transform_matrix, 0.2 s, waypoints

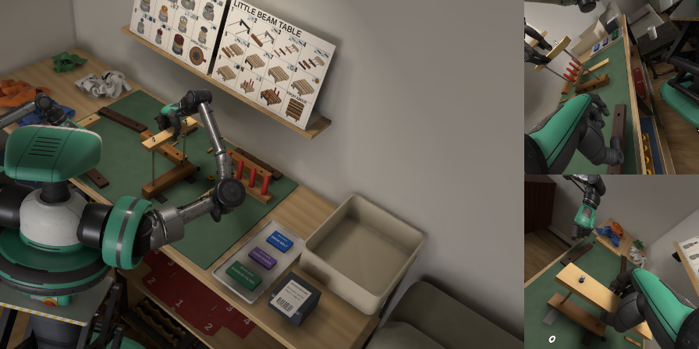R 549 -159 1075, -2 1 -100, 45 89 1, 32, tips 15 23 124, 21 70 125, 4 71 125, -12 70 122, -27 68 109. L 471 152 941, 0 0 -100, 5 100 0, 26, tips 16 -18 106, 16 -76 108, 6 -43 74, -10 -40 66, -21 -39 60. Base. Camera -834 -581 2232, 74 4 -67, 18 -97 14
right matrix: -0.893 0.451 -0.016 0.549 0.450 0.893 0.015 -0.159 0.021 0.006 -1.000 1.075; gripper: 0.032; thumb: 0.015 0.023 0.124; index: 0.021 0.070 0.125; middle: 0.004 0.071 0.125; ring: -0.012 0.070 0.122; little: -0.027 0.068 0.109
left matrix: -0.999 0.053 0.001 0.471 0.053 0.999 0.002 0.152 -0.001 0.002 -1.000 0.941; gripper: 0.026; thumb: 0.016 -0.018 0.106; index: 0.016 -0.076 0.108; middle: 0.006 -0.043 0.074; ring: -0.010 -0.040 0.066; little: -0.021 -0.039 0.060
base: 0.000 0.000 0.000

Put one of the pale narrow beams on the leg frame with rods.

right matrix: -0.893 0.451 -0.016 0.549 0.450 0.893 0.015 -0.159 0.021 0.006 -1.000 1.067; gripper: 0.017; thumb: 0.015 0.049 0.116; index: 0.021 0.056 0.121; middle: 0.005 0.064 0.123; ring: -0.012 0.066 0.121
left matrix: -0.999 0.053 0.000 0.471 0.053 0.999 0.002 0.152 0.000 0.002 -1.000 0.941; gripper: 0.027; thumb: 0.016 -0.017 0.106; little: -0.021 -0.039 0.059
